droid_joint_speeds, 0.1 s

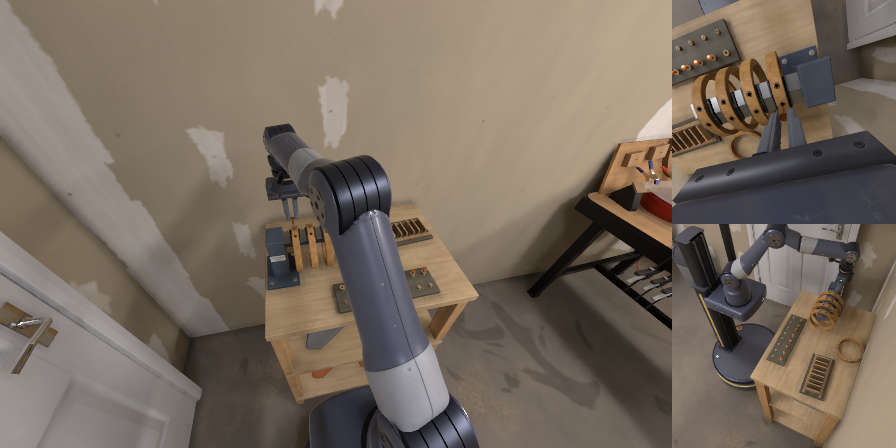R joints -17 48 47 1 91 15, 597 173 223, -9 0 -100, -4 100 0, 12. Torso joints 539. Base. Head -10 43. Camera 23 140 711, 72 -12 -68, -17 -99 0

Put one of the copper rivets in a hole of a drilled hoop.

[-0.01, 0.01, 0.05, -0.04, -0.04, 0.02, 1.00, -0.001, 0.000, 0.000, 0.00, 0.00, 0.00]
